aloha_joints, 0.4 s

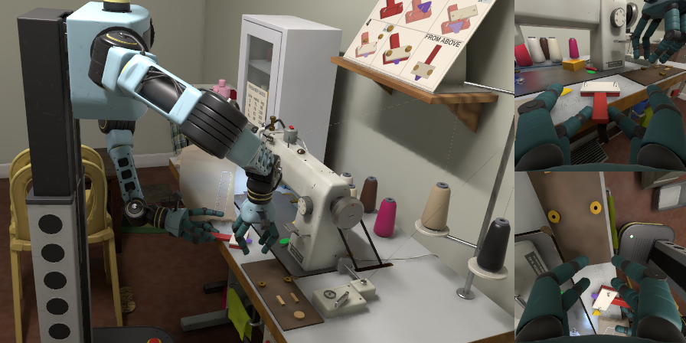R joints 76 51 -115 107 71 -55 -121, 390 -200 70, 0 8 -100, -100 -7 0, 30, tips 18 -23 131, 19 23 131, -19 24 131, -19 -23 131. L joints -13 6 -64 65 -121 -58 -140, 302 -44 25, 95 -30 -8, -30 -96 0, 112, tips 19 70 129, 19 -59 132, -19 -18 131, -19 18 131. Torso joints 787. Base. Camera 178 -1288 738, 17 90 -39, 99 -15 8
[-0.232, 0.107, -1.112, 1.134, -2.114, -1.008, -2.443, 1.00, 0.019, 0.070, 0.129, 0.019, -0.059, 0.132, -0.019, -0.018, 0.131, -0.019, 0.018, 0.131, 1.330, 0.896, -2.015, 1.870, 1.238, -0.960, -2.116, 0.27, 0.018, -0.023, 0.131, 0.019, 0.023, 0.131, -0.019, 0.024, 0.131, -0.019, -0.023, 0.131, 0.787, 0.000, 0.000, 0.000]

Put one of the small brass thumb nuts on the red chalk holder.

[-0.233, 0.109, -1.111, 1.136, -2.114, -1.007, -2.443, 1.00, 0.019, 0.070, 0.129, 0.019, -0.058, 0.132, -0.019, -0.004, 0.126, -0.019, 0.004, 0.126, 1.299, 1.001, -2.035, 1.741, 1.364, -0.867, -2.570, 0.27, 0.018, -0.023, 0.131, 0.019, 0.024, 0.131, -0.019, 0.024, 0.132, -0.019, -0.023, 0.132, 0.787, 0.000, 0.000, 0.000]
